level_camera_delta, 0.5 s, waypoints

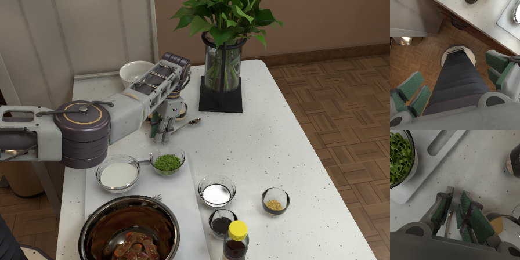R -106 824 846, -22 96 -15, -57 0 82, 18. L -556 504 827, 0 100 0, 83 0 -56, 112. Camera 851, 0 69 72, 100 0 0

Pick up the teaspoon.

R534503514500492499498 L499500499500500500500
